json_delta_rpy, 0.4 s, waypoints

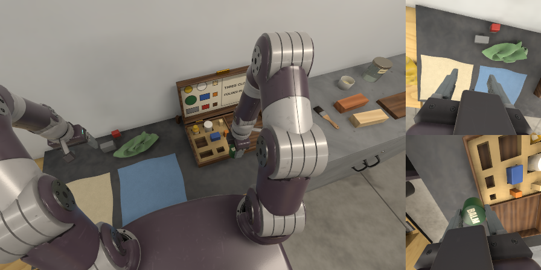R 347 -244 129, 0 -1 -100, 100 -4 0, 51. L 450 320 216, 18 2 -98, 8 -100 -1, 70. Base. Head -14 57. Camera 10 -17 834, 52 -13 -84, -25 -97 0

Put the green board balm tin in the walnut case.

{"right": {"position": {"x": 119.2, "y": 112.2, "z": -17.6}, "rotation": {"roll": 0.3, "pitch": -0.3, "yaw": 3.8}, "grip": 0.49}, "left": {"position": {"x": -0.3, "y": 0.3, "z": -0.2}, "rotation": {"roll": -0.1, "pitch": 0.0, "yaw": 0.0}}, "base": {"forward": -0.1, "left": 0.1, "turn_left": 0.0}}
